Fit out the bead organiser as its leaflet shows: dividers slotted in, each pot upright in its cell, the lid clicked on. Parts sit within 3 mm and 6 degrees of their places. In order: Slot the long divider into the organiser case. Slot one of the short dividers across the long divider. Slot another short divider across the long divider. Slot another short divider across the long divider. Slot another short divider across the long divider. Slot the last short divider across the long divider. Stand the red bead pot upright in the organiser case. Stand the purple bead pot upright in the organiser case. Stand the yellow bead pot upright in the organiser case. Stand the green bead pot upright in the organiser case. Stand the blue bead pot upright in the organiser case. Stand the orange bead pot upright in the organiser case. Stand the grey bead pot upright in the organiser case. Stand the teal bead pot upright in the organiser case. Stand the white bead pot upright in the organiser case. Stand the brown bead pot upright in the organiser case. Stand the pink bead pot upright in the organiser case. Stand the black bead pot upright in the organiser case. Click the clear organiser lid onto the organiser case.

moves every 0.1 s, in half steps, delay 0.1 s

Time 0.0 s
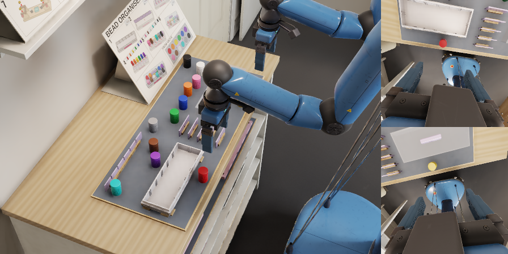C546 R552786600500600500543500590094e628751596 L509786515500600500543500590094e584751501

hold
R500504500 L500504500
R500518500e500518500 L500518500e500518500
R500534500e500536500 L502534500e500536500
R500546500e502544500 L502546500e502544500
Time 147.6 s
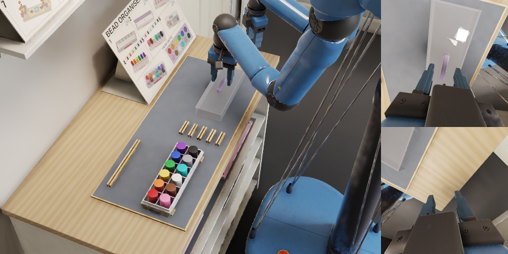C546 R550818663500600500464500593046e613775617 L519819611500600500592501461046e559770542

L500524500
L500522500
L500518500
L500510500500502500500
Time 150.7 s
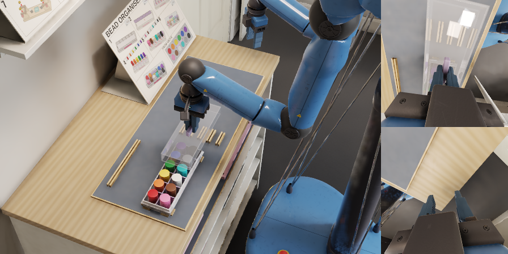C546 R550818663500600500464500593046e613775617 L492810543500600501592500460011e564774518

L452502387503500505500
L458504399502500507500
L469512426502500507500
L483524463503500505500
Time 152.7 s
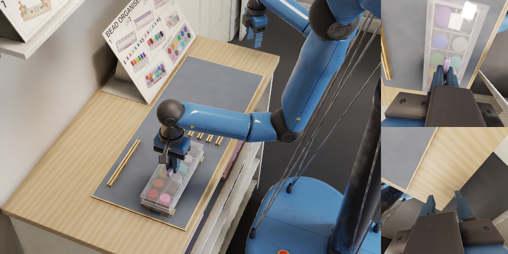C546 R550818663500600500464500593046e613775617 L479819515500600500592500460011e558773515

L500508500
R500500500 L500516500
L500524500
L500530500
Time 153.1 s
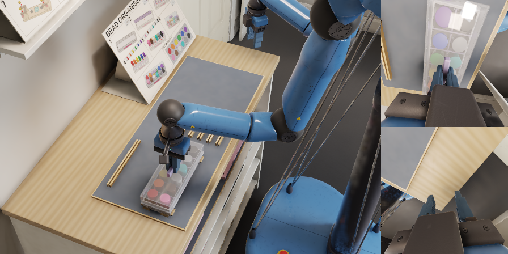C546 R551818664500600500464500593046e613775617 L479819515499600500592500460011e557773515

L500534500
L500536498
L500538498
L500536500
L500526500
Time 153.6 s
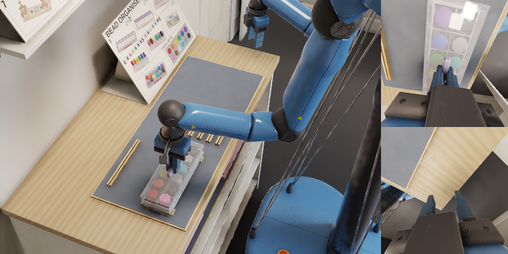C546 R551818664499600500464500593046e614775617 L479820515499600500592501460011e557773515

L500514500
L500504500
L500496500
L500492500
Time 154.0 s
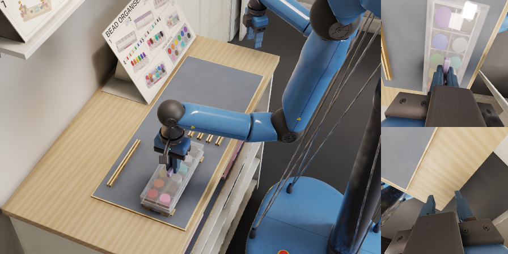C546 R551818663500600500464500593046e613775617 L479820515499600500592500460011e558774515

L500490500
L500488500
hold
hold
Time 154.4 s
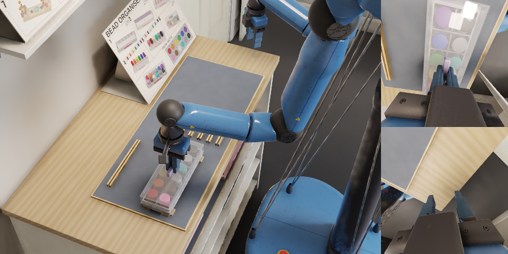C546 R550818663500600500464500593046e613775617 L478819515500600500592500460011e558773515

hold
L500498500
L502502500
L502502500
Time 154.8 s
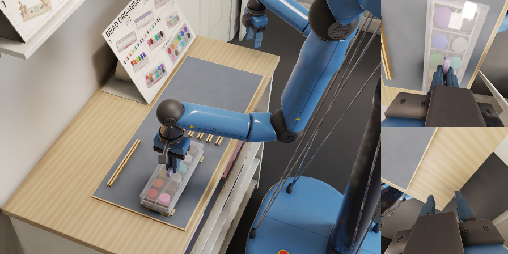C546 R550818663500600500464500593046e613775617 L478819515500600500592500460011e558773515

hold
L502498500
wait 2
L502500500500500500540
L502500500500500500540
L502500500500500500540
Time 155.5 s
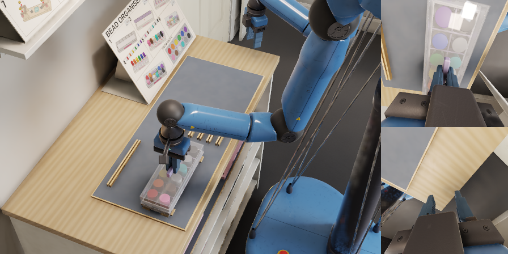C546 R550818663500600500464500593046e613775617 L478820515500600500592500460011e558773515

L500500500500500500540
L500500500500500500540
L500500498500500500540
L500500498500500500540
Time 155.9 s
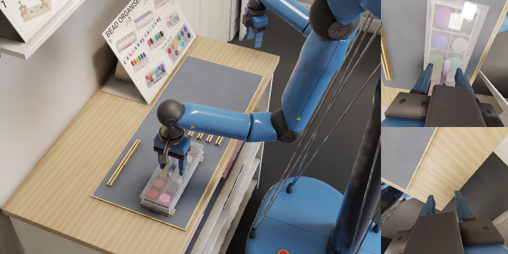C546 R550818663500600500464500593046e613775617 L478820515500600500592500460051e558773515

L500500500500500500539
hold
hold
hold
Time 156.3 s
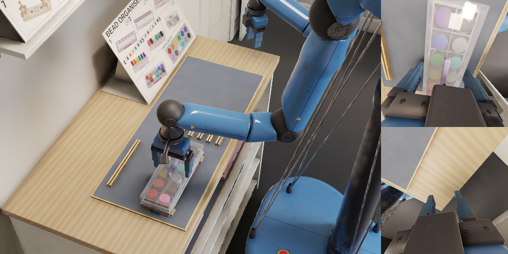C546 R550818663500600500464500593046e613775617 L478820515500600500592500460094e558773515

hold
L500490500
L502472500
L497460489500496500500
L493460471500488500500
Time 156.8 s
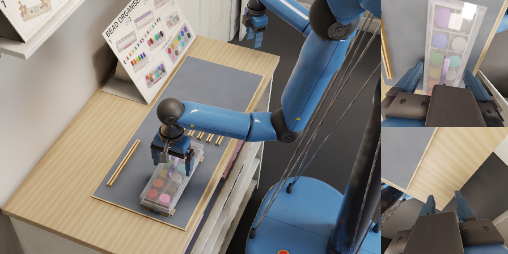C546 R550818663500600500464500593046e613775617 L479817515500600500592500460094e557773515

L487468447500476500500
L480482423500466498500
L475492409500458498500
L474498407500452500500
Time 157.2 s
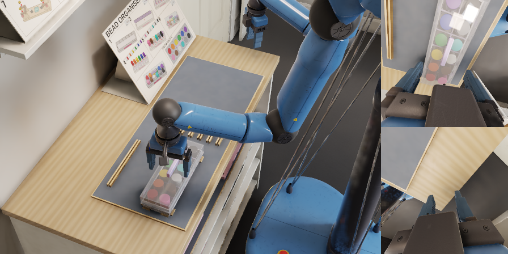C546 R550818664500600500464500593046e613775617 L476810504500600500597500476094e552772512

L474500407500452500500
L474500407498452500500
L475500409498454501500
L478498414500460502500
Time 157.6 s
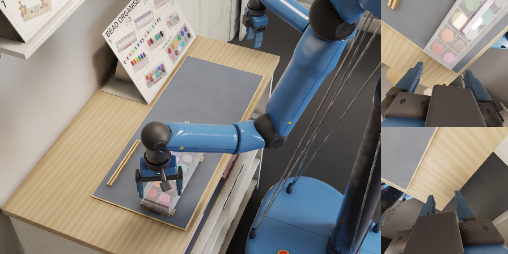C546 R550818663500600500464500593046e613775617 L470810483500600501599499512094e544769506

L481498429500472500500
L486500449498482500500
L491500469498490500500
hold
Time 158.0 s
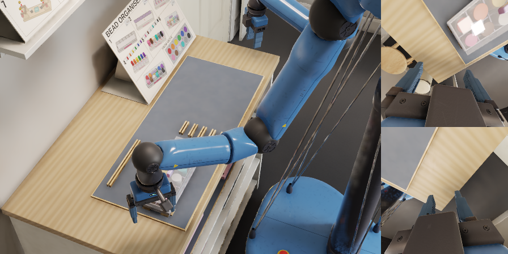C546 R550818663500600500464500593046e613775617 L466810467500600501594500535094e538766499

L500498498
hold
hold
hold
